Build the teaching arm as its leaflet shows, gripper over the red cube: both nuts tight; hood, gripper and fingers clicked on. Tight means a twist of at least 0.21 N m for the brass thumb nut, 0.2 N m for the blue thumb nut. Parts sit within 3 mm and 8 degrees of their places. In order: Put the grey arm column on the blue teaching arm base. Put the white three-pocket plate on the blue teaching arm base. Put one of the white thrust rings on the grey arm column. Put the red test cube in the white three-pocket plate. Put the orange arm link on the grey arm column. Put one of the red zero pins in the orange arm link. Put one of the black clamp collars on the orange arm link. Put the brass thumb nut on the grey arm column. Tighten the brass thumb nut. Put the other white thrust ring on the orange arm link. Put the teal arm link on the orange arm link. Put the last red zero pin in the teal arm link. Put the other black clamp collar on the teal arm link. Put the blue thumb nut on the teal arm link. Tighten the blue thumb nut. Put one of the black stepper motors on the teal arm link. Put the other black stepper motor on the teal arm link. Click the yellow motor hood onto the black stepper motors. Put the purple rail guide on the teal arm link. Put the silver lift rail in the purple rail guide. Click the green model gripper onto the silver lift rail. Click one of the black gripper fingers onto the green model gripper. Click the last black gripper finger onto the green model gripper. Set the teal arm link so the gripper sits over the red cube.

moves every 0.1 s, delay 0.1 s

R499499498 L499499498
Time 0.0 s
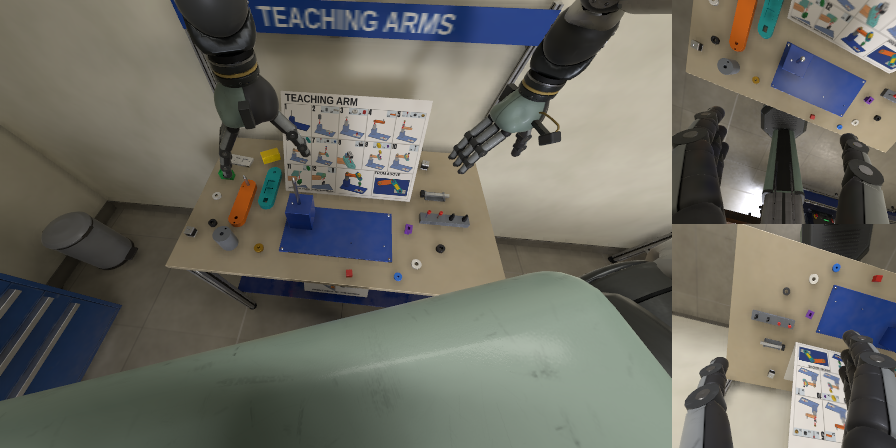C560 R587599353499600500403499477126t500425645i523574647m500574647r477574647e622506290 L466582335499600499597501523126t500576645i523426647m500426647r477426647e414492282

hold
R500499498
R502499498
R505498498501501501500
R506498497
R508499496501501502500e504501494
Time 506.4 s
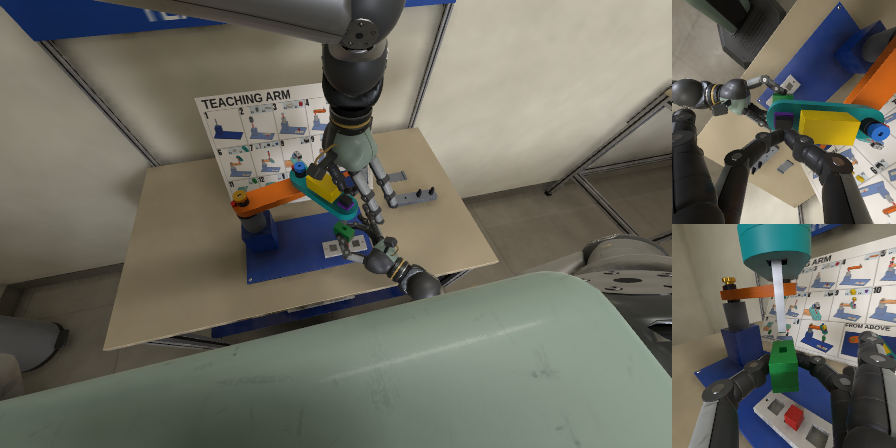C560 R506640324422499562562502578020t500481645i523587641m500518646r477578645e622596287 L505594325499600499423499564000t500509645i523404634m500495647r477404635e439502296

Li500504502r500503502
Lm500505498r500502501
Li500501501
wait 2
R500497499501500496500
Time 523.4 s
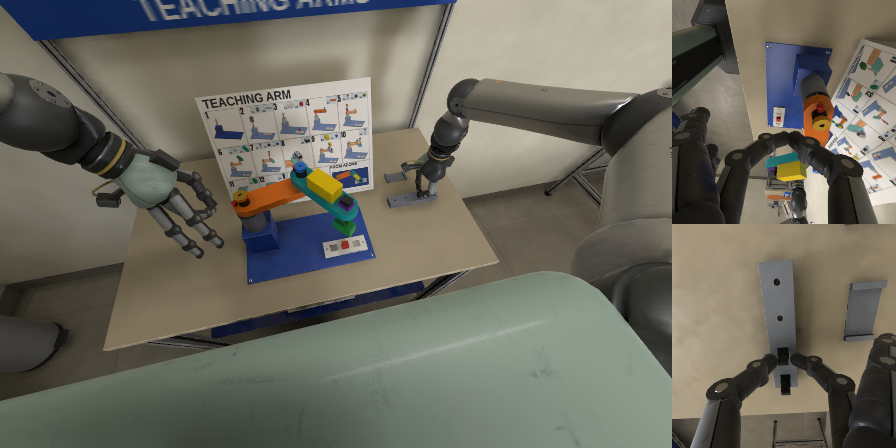C560 R569656374500600500477500597013t500484645i523600632m500514647r477602629e610554320 L440595313539592509477500597000t500512641i523413641m500500642r477415641e364523248

Rt500501500m500499500 Lt500490495i500507504m500515490
Rt500504498i500502498m500493497r500499502 Lt500497498i500507503m500507496r500507503
Rt500508496i500499501m500487494r500496504 Lt500503501i500507503m500498502r500507503
R500499499t500511495i500495504m500483492r500494505 Lt500506502i500502501m500494503r500503501
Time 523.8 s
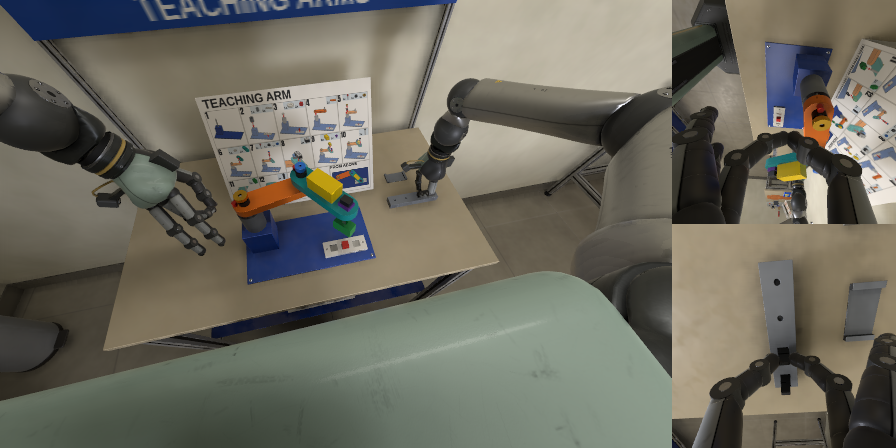C560 R569656374500600500477500597009t500486645i523600632m500513647r477602629e610554320 L440595313539592509477500597000t500512641i523421645m500499643r477421645e364523248

R500496499i500494505m500484493r500494505 Lt500505501i500496498r500495498
R500492499i500493505m500484493r500494505 Lt500499499i500490495m500503498r500489495
R500487499i500494504r500494505 Lt500485493i500490494m500522486r500489494
R500485499r500493505 Lt500473486i500494497m500536472r500494497
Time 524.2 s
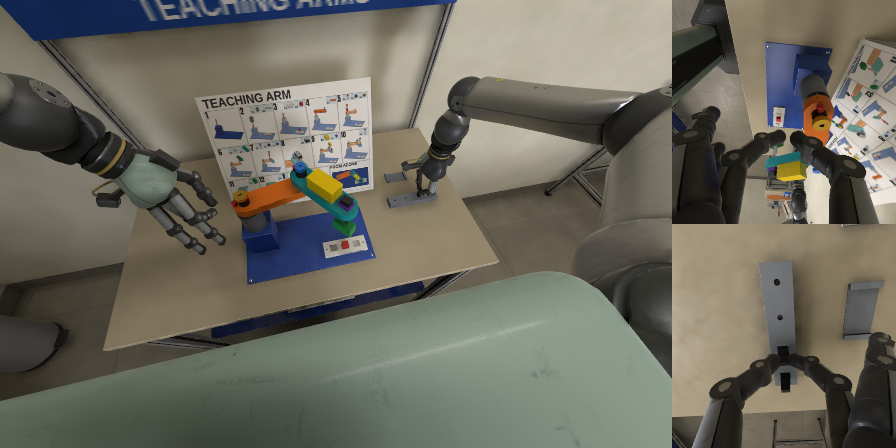C560 R569654374500600500477500597007t500487645i523594637m500512646r477596635e611554319 L440595313539592509477500597003t500516642i523420645m500495645r477420644e364523248

R500486498i500495503 Lt500476487i500503501m500531475r500503501
R499488499i500494503e498491502 Lt500483492i500507504m500523484r500507504
R500493499i500494503r500496503 Lt500490495m500515491
Ri500495503r500495503 Lt500497498i500507503m500507497r500507503
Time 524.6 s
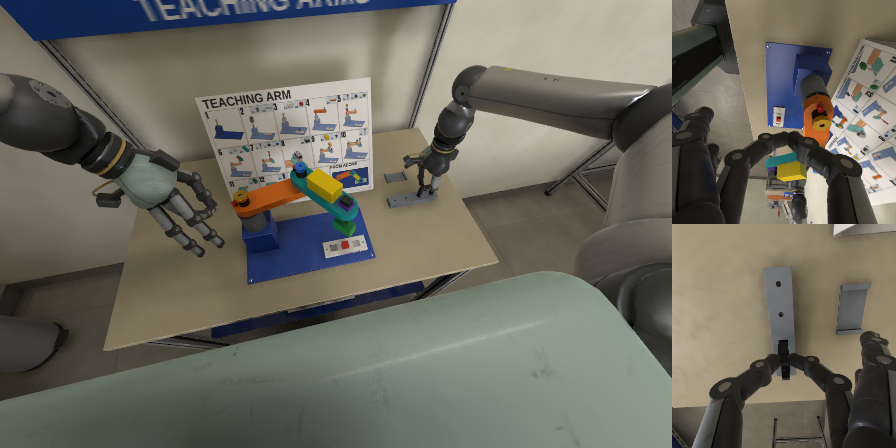C560 R569649374500600500477500597007t500487645i523587641m500512646r477589640e611551319 L440595313539592509477500597000t500511641i523418643m500500642r477418643e363523248

Ri500494503r500496502 Lt500503501i500507503m500497502r500507503
Rr500499500 Lt500505502i500503501m500494503r500503501
Ri500497501r500499500 Li500495498r500495498
Ri500498501r500497502 Lt500498500i500489495m500503499r500489495
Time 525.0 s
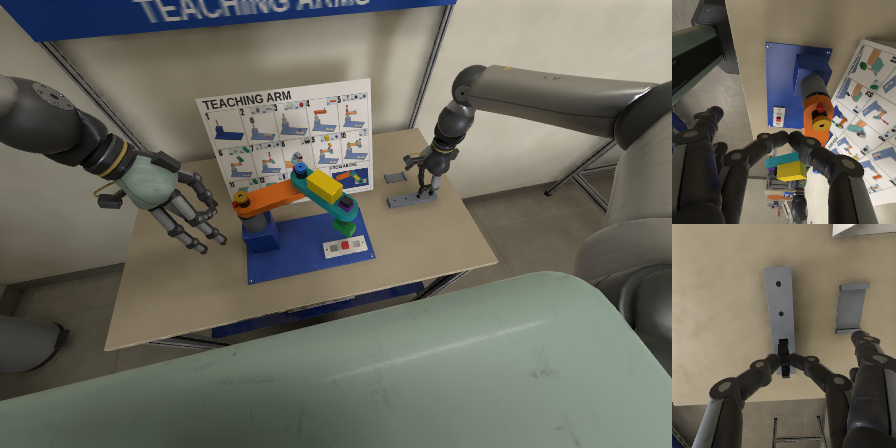C560 R569649374500600500477500597007t500487645i523580644m500512646r477585642e611551319 L440596313539592509477500597000t500514642i523425646m500497644r477425646e364523248

Lt500485493i500489494m500522486r500489494
Rr500496502 Lt500474486i500494497m500536472r500495497
Ri500499500r500499500 Lt500475485i500502501m500532473r500502500
Lt500482490i500507504m500525482r500507504
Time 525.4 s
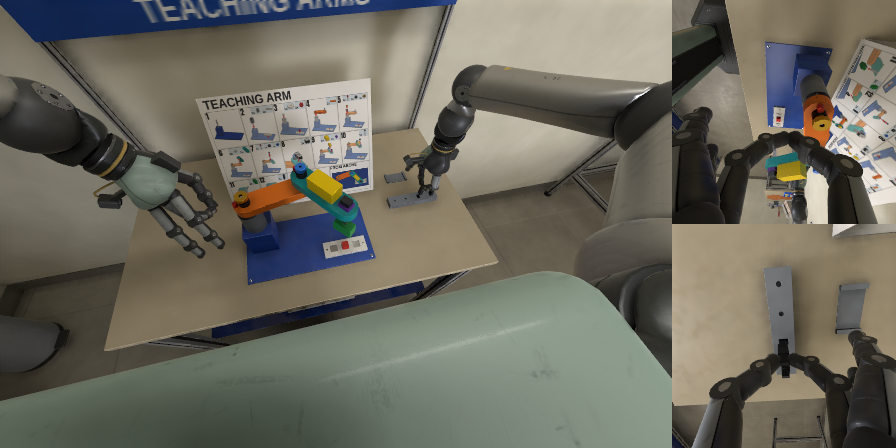C560 R569649374500600500477500597007t500487645i523578645m500512646r477582644e611551319 L440596313539592509477500597000t500512641i523415641m500500642r477415641e364523248

Rr500499500 Lt500489494m500517489r500507503
Lt500496497i500507503m500508495r500507503
Rr500497501 Lt500502501i500507503m500499501r500507503
Lt500506501i500504501m500494503r500506502
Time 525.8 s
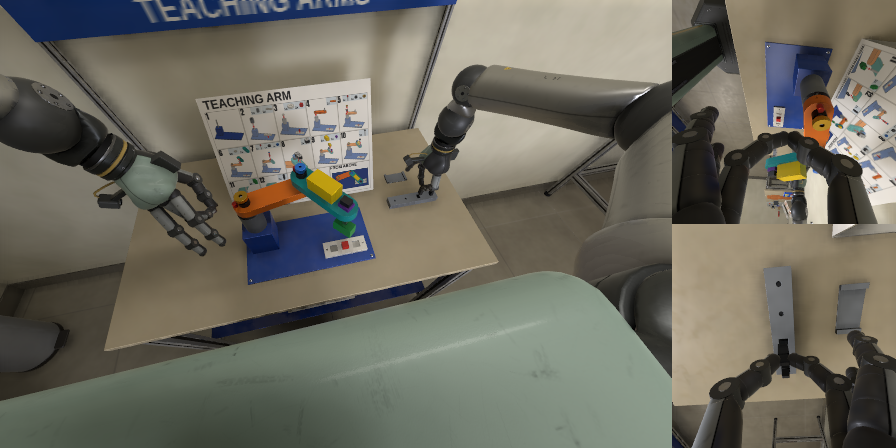C560 R569649374500600500477500597007t500487645i523578645m500512646r477580644e611551319 L440596313539592509477500597000t500512641i523421645m500500642r477422645e363523248

Lt500505502i500497498m500494503r500496499
Lt500502500i500490495m500498501r500489495
Lt500488495i500488494m500518489r500487494
Lt500476487i500492496m500533475r500493496
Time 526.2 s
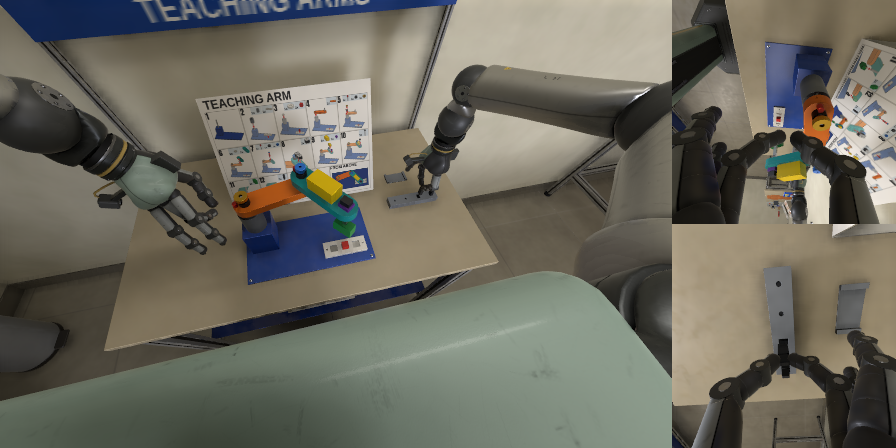C560 R569649374500600500477500597007t500487645i523578645m500512646r477578645e611551319 L440596313539592509477500597004t500516642i523422645m500495645r477421645e363523248

Lt500474485i500499500m500534471r500500499
Lt500480489i500507504m500527479r500507504
Lt500486493i500507504m500520487
Lt500493496i500507503m500512493r500507503
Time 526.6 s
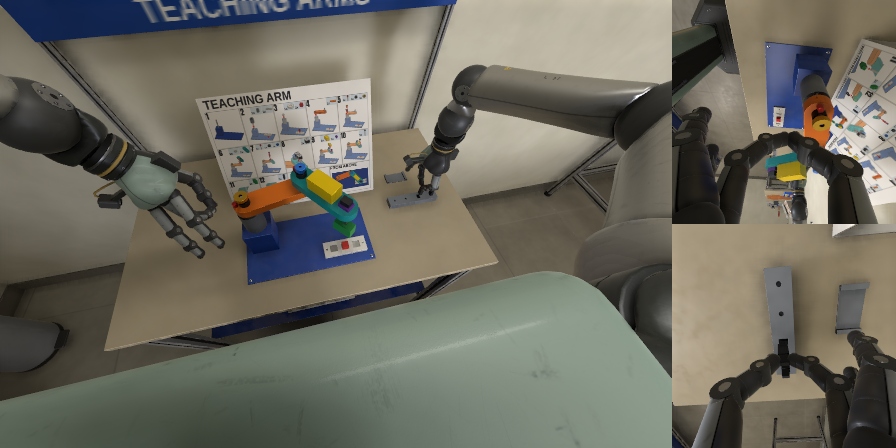C560 R569649374500600500477500597007t500487645i523578645m500512646r477578645e611551319 L440596313539592509477500597000t500511640i523416642m500500641r477417642e363523248

Lt500499500i500507503m500503499r500507503
Lt500506502i500507503m500494503r500507503
Lt500506502i500501500m500493504r500499500
Li500493497m500494503r500492496
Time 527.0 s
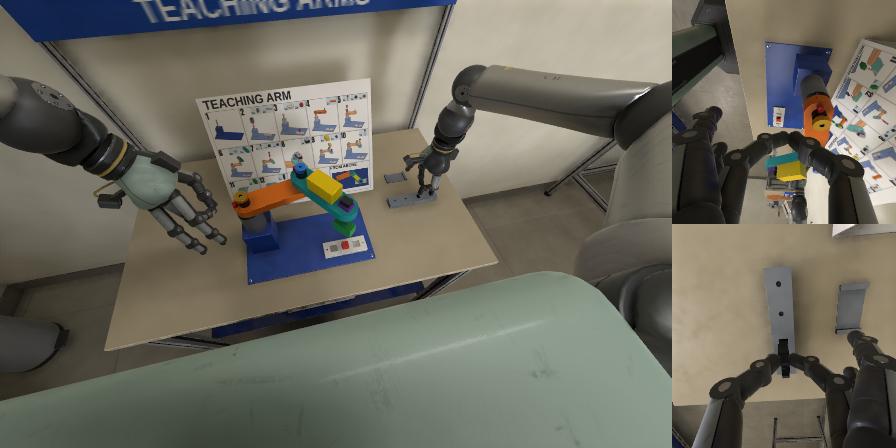C560 R569649374500600500477500597007t500487645i523578645m500512646r477578645e611551319 L440596313539592509477500597000t500514641i523425646m500499643r477426646e363523248

Lt500494498i500487494m500509496r500487494
Lt500481491m500527481
Lt500471484i500496498m500538468r500496498
Lt500476487i500502501m500530475r500503501
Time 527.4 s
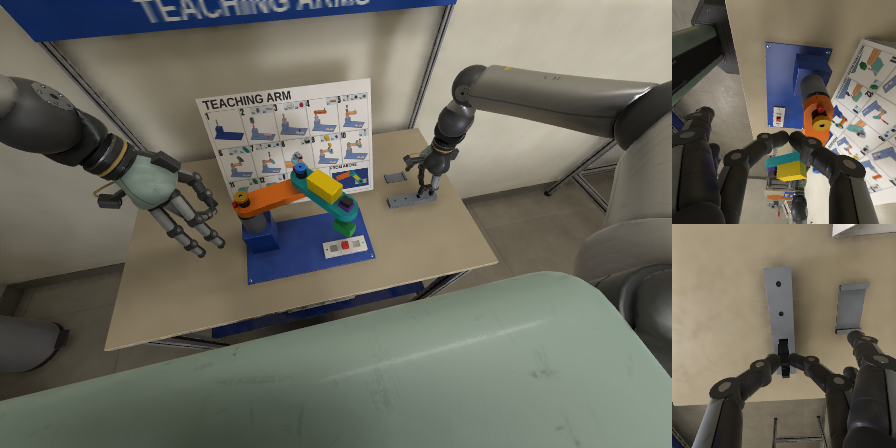C560 R569649374500600500477500597007t500487645i523578645m500512646r477578645e611551319 L440596313539592509477500597000t500513641i523415642m500500642r477415642e363523248

Lt500483492i500507504m500523484r500507504
Lt500490495i500507504m500515491r500507504
Lt500497498i500507503m500507496r500507503
Lt500503501i500507503m500498502r500507503
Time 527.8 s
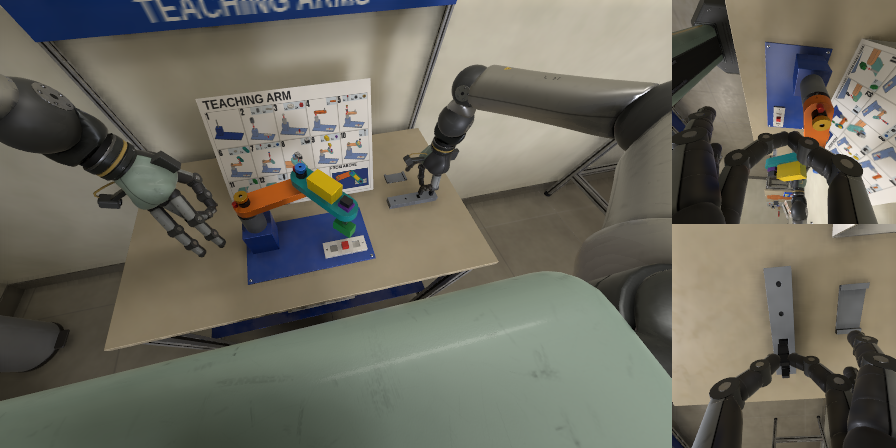C560 R569649374500600500477500597007t500487645i523578645m500512646r477578645e611551319 L440596313539592509477500597000t500512641i523419644m500500642r477420644e363523248

Lt500506502i500501500m500493503r500502501
Li500496498r500495498
Lt500500501i500490495m500501500r500490495
Lt500486494i500490494m500520488r500489494
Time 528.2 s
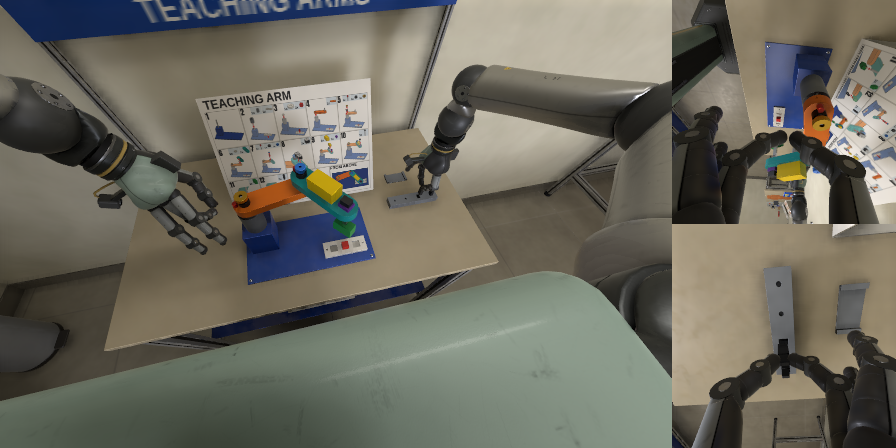C560 R569649374500600500477500597007t500487645i523578645m500512646r477578645e611551319 L440596313539592509477500597003t500516642i523423646m500495645r477424646e363523248

Lt500474487i500494497m500535474r500494496
Lt500474485i500501500m500533472r500501500
Lt500480489i500507504m500527480r500507504
Lt500487493m500520487r500507503
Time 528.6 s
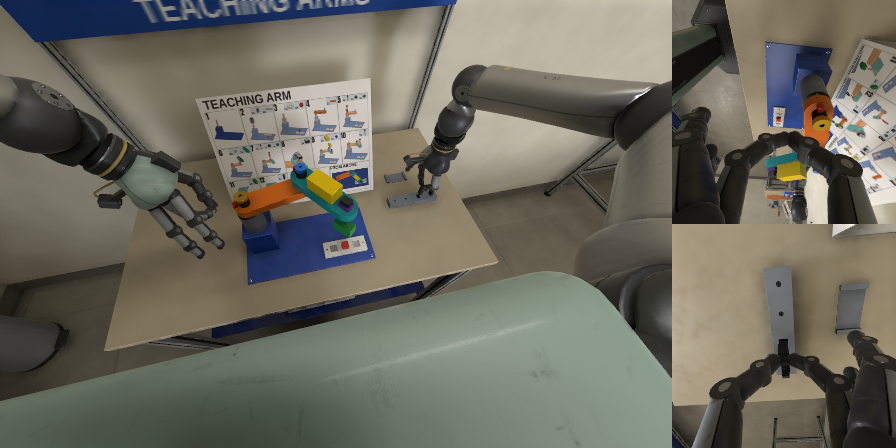C560 R569649374500600500477500597007t500487645i523578645m500512646r477578645e611551319 L440596313539592509477500597000t500511641i523415641m500500642r477415642e363523248

Lt500493496i500507503m500511493r500507503
Lt500500499i500507503m500502499r500507503
Lt500506502i500507503m500493504r500507503
Li500499500r500499500
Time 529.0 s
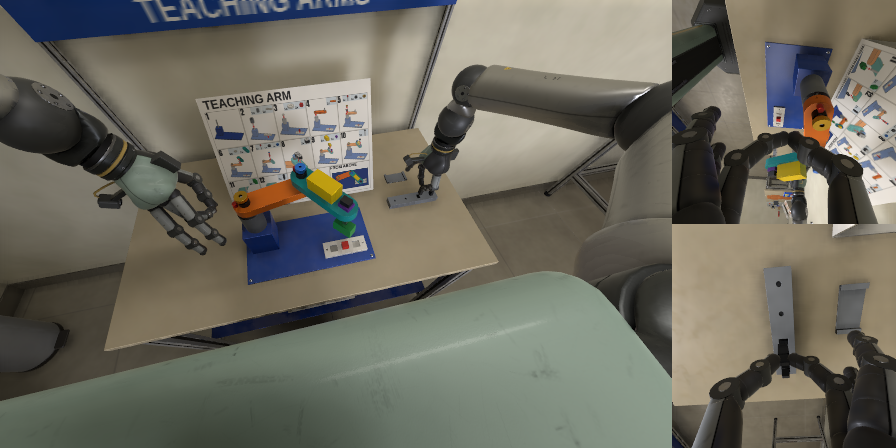C560 R569649374500600500477500597007t500487645i523578645m500512646r477578645e611551319 L440596313539592509477500597000t500512641i523424646m500499642r477424645e363523248

Li500492496r500492496
Lt500493497i500487493m500511494r500486494
Lt500480490m500529480
Lt500471484i500497498m500538469r500497498
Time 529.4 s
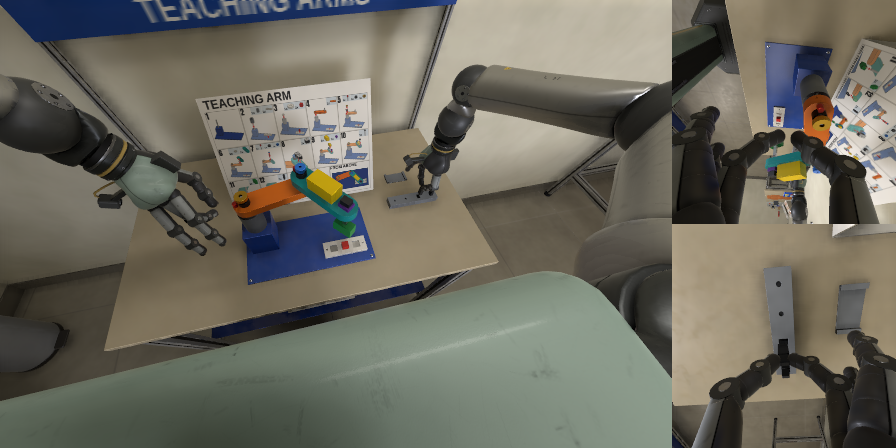C560 R569649374500600500477500597007t500487645i523578645m500512646r477578645e611551319 L440596313539592509477500597003t500516643i523419644m500496645r477419644e363523248

Lt500478488i500506503m500529477r500503502
Lt500485492m500521485r500507504
Lt500492496i500507503m500513492r500507504
Lt500498499i500507503m500504498r500507504
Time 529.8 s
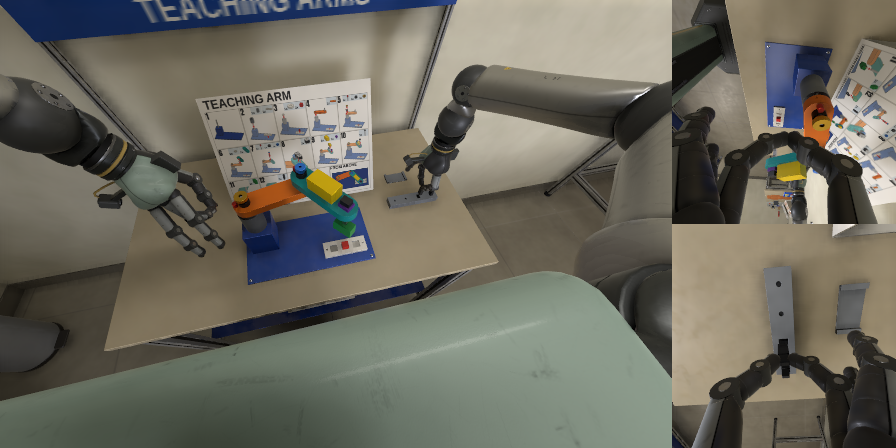C560 R569649374500600500477500597007t500487645i523578645m500512646r477578645e611551319 L440596313539592509477500597000t500511641i523419643m500500642r477417643e363523248

Lt500505502i500507503m500495503r500506503
Lt500506502i500502501m500494503r500498498
Li500493497r500492495
Lt500495498i500488494m500509496r500490494
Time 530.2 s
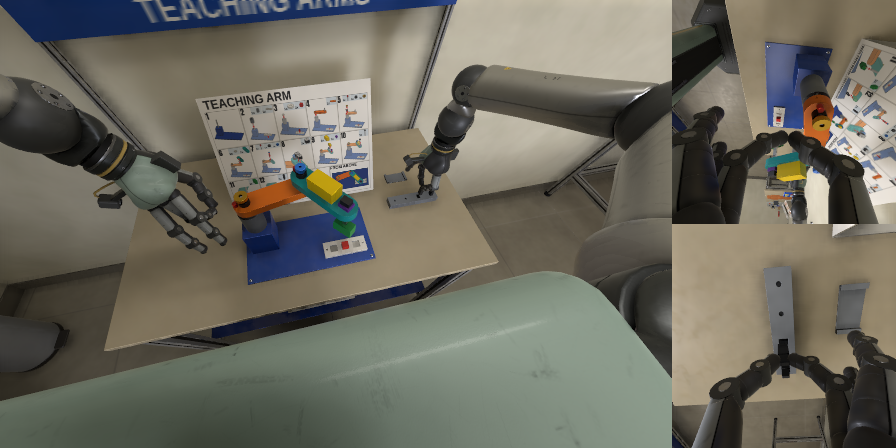C560 R569649374500600500477500597007t500487645i523578645m500512646r477578645e611551319 L440596313539592509477500597001t500515642i523426646m500496644r477424647e363523248

Lt500481491i500489495m500527482r500492495
Lt500471484i500496498m500538469r500498499
Lt500477487i500504502m500530476r500506503
Lt500484492i500507504m500522484
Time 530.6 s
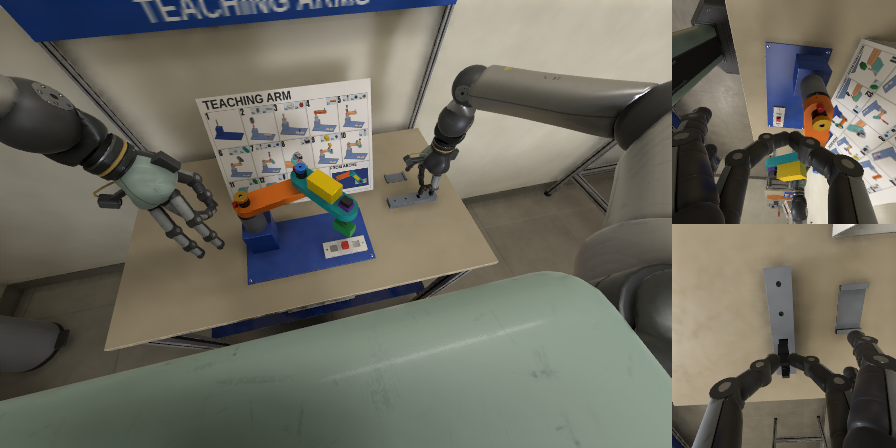C560 R569649374500600500477500597007t500487645i523578645m500512646r477578645e611551319 L440596313539592509477500597000t500512641i523415641m500501642r477414641e363523248

Lt500490495i500507503m500515491r500507504
Lt500497498i500507503m500506496r500507503
Lt500503501i500507503m500497502r500507503
Lt500506502i500503502m500494503r500503501
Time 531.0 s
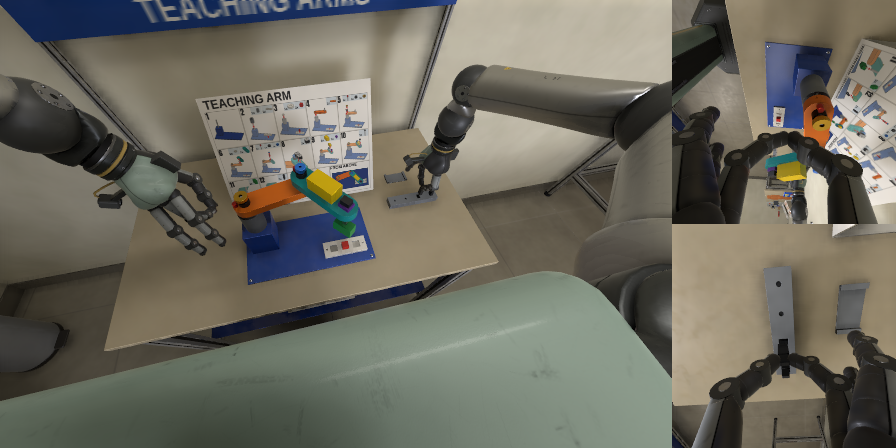C560 R569649374500600500477500597007t500487645i523578645m500512646r477578645e611551319 L440596313539592509477500597000t500512641i523423645m500500642r477422645e363523248

Li500495498m500494503r500495498
Lt500498499i500488495m500504498r500489495
Lt500484493i500488494m500523485r500488494
Lt500472485i500494497m500537471r500494497
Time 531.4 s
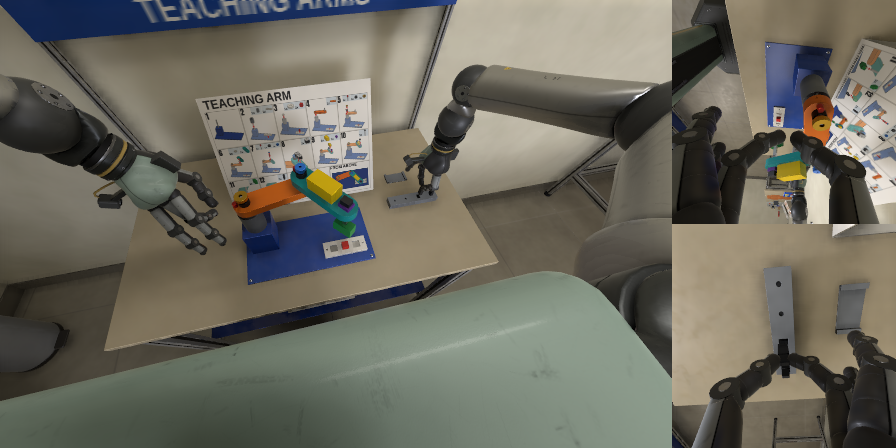C560 R569649374500600500477500597007t500487645i523578645m500512646r477578645e611551319 L440596313539592509477500597004t500516643i523421645m500495645r477421645e363523248

Li500500499m500532473r500501500
Lt500482490i500507504m500525482r500507504
Lt500489494i500507504m500517489
Lt500495497i500507503m500509495r500507503
